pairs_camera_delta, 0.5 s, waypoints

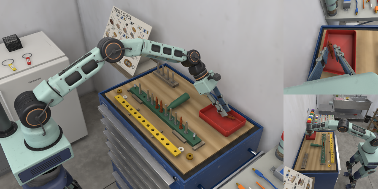R 369 69 1236, 58 80 18, -56 55 -62, 24. Base. Camera 905, -6 -78 -63

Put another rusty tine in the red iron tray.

position x=-3 y=-25 z=-22 rotation rx=+3.9 ry=-1.9 rz=+3.4 | base forward=+0 left=+0 turn_left=+0.0
